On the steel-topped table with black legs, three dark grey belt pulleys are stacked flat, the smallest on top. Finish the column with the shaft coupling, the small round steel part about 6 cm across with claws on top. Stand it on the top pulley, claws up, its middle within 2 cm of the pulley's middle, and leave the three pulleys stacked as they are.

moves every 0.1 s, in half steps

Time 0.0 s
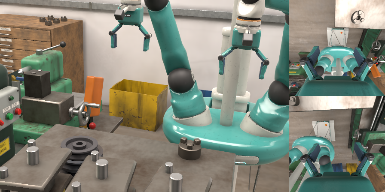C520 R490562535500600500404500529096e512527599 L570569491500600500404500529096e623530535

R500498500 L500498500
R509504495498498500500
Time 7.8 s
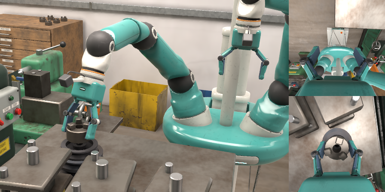C520 R460601460479591465414500551065e501553547 L569569491500600500404500529096e623530535

hold
R501496504
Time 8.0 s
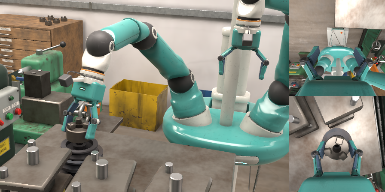C520 R460601460479591465414500551065e501553547 L569569491500600500404500529096e623530535

R503502505
R503506506
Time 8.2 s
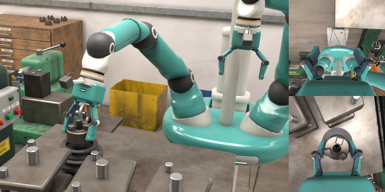C520 R460602460479591465414500551065e500553547 L569569491500600500404500529096e623530535

R503506506
R503504505
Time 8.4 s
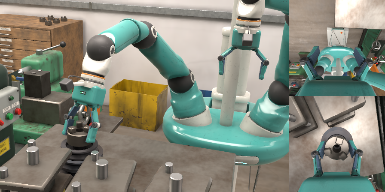C520 R460604461479591465414500551065e500552548 L569569491500600500404500529096e623530535

R502500502
R501498504
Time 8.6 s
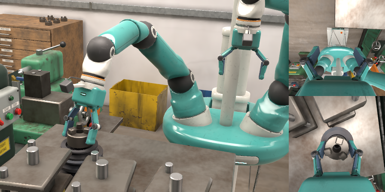C520 R460605461479591465414500551065e500552548 L569569491500600500404500529096e623530535

R501498504
R502500502500500500530
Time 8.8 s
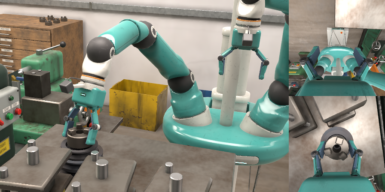C520 R460605461479591465414500551065e500552548 L569569491500600500404500529096e623530535

R502500502
hold
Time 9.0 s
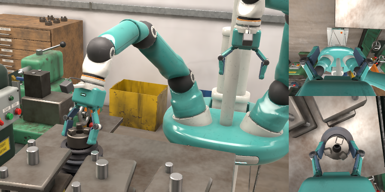C520 R460605461479591465414500551077e500552548 L570569491500600500404500529096e623530535

hold
hold
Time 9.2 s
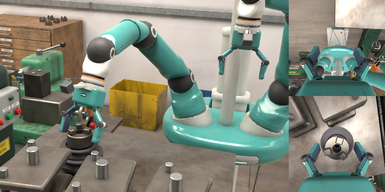C520 R460605461479591465414500551096e500552548 L570569491500600500404500529096e623530535

hold
hold
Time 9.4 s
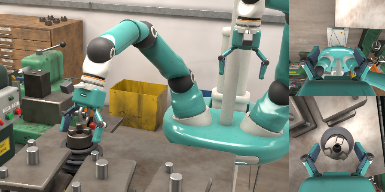C520 R460605461479591465414500551096e500552548 L570569491500600500404500529096e623530535

hold
hold
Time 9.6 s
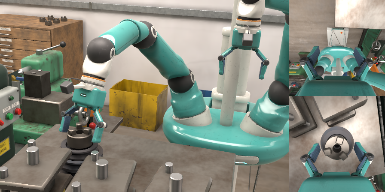C520 R460605461479591465414500551096e500552548 L570569491500600500404500529096e623530535

hold
R500498500
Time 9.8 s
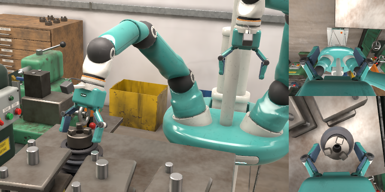C520 R460605461479591465414500551096e500552548 L570569491500600500404500529096e623530535

hold
hold
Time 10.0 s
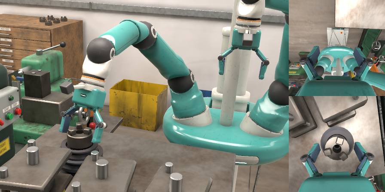C520 R460605461479591465414500551096e500553548 L570569491500600500404500529096e623530535

hold
R503488508
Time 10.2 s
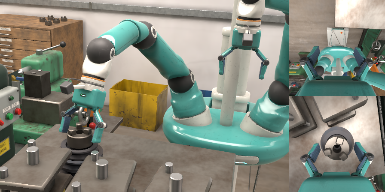C520 R460605461479591465414500551096e500553548 L570569491500600500404500529096e623530535

R508476515
R513460524
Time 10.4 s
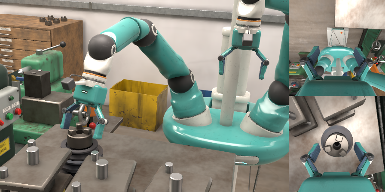C520 R461603463479591465414500551096e500551549 L570569491500600500404500529096e623530535

R518450531
R521440537
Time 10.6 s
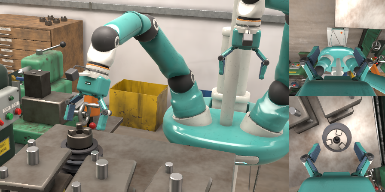C520 R463597466479591465414500551096e501547553 L570569491500600500404500529096e623530535

R523436539
R521440537
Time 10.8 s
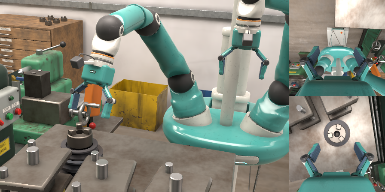C520 R466590470479591465414500551096e503543557 L570569491500600500404500529096e623530535

R518450533
R513464522
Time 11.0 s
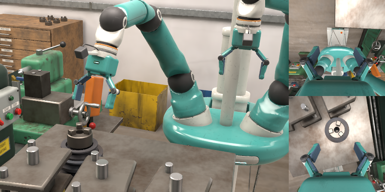C520 R467587473479591465414500551096e504540560 L570569491500600500404500529096e623530535

R508476513
R503488506
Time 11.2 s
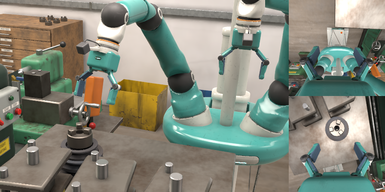C520 R468584474479591465414500551096e505539562 L570569491500600500404500529096e623530535

hold
hold
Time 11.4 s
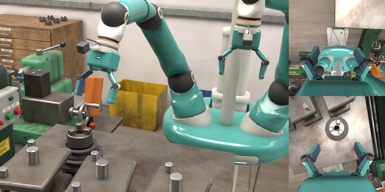C520 R468584474479591465414500551096e505539562 L570569491500600500404500529096e623530535

hold
hold
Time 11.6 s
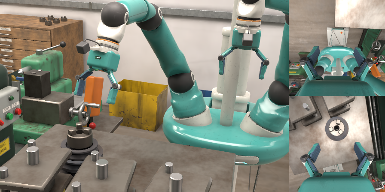C520 R468584474479591465414500551096e505539562 L570569491500600500404500529096e623530535

hold
hold
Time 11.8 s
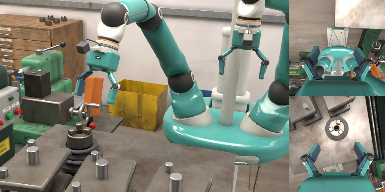C520 R468584474479591465414500551096e505539562 L570569491500600500404500529096e623530535

hold
hold
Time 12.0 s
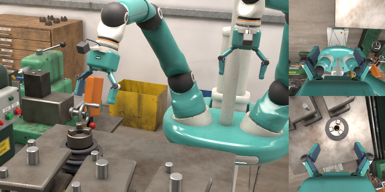C520 R468584474479591465414500551096e505539562 L570569491500600500404500529096e623530535

hold
hold
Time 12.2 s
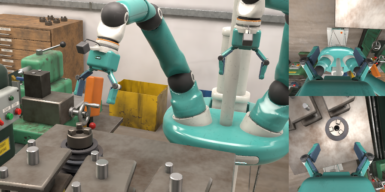C520 R468584474479591465414500551096e505539562 L570569491500600500404500529096e623530535

hold
hold
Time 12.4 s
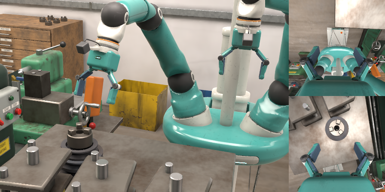C520 R468584474479591465414500551096e505539562 L570569491500600500404500529096e623530535

hold
hold
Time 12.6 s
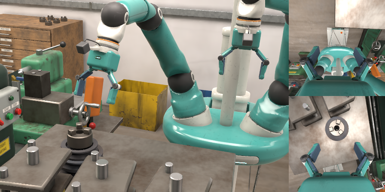C520 R468584474479591465414500551096e505539562 L570569491500600500404500529096e623530535

done
